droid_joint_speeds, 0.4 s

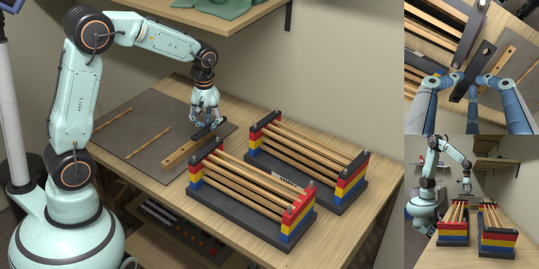R joints 17 6 108 3 55 -107, 399 -121 202, 2 -2 -100, 2 100 -1, 20, tips 0 -24 146, 11 10 144, -12 10 144. Torso joints 220. Base. Camera -426 -884 1033, 57 55 -61, 67 -74 -4

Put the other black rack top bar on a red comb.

[0.53, 0.05, -0.22, 0.09, 0.19, -0.64, 0.96, 0.000, 0.000, 0.000, 0.000, 0.000, 0.000, 0.000, 0.000, 0.000, 0.000, 0.000, 0.000, 0.000]
